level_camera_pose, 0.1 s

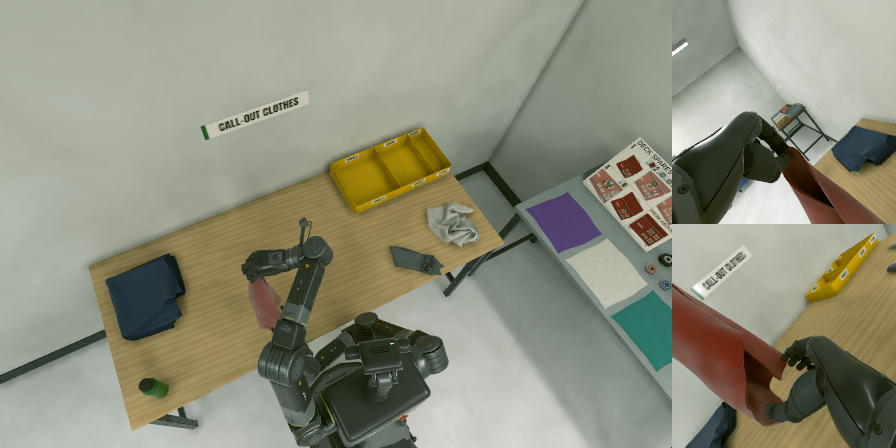R -155 1554 418, -86 18 47, 48 0 88, 67, tips 15 6 124, 21 88 126, 4 88 125, -13 89 122, -28 91 109. L -200 1169 462, -52 85 -7, 84 53 11, 0, tips 12 -45 121, 16 -59 126, 4 -60 126, -13 -51 122, -28 -53 109. Base. Camera 1736, 3 88 47, 100 -4 0
R461888355414518547548500588067t500500500i500500500m500500500r500500500l500500500 L450792365448585493584553511000t500500500i500500500m500500500r500500500l500500500 B500500500

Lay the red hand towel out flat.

R461888357415518549550500587076t500495500i500504500m500504500r500504500l500503498 Lt509472484i503522490m501514493
